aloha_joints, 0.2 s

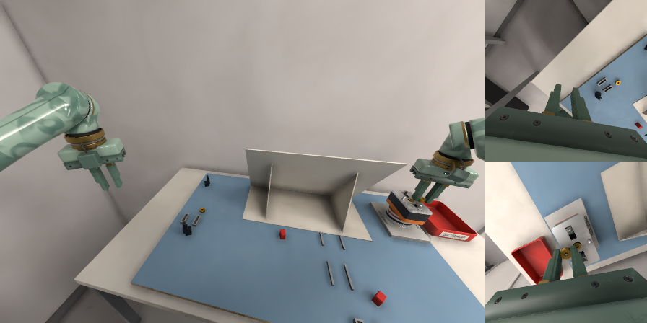R joints 98 72 -82 58 -134 118 159, 473 -628 132, -1 0 -100, 55 84 -1, 19. L joints 99 41 -69 76 140 -142 -76, 576 298 209, 0 0 -100, 25 -97 0, 20. Torso joints 285. Base. Head -8 31. Camera 177 -13 494, 85 -12 -52, -14 -99 0
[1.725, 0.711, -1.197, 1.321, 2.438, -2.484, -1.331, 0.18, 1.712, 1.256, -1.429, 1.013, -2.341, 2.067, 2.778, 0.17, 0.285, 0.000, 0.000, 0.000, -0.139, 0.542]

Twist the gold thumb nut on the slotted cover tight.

[1.724, 0.711, -1.197, 1.321, 2.437, -2.484, -1.331, 0.18, 1.715, 1.254, -1.430, 1.009, -2.342, 2.069, 2.776, 0.31, 0.285, 0.000, 0.000, 0.000, -0.139, 0.542]
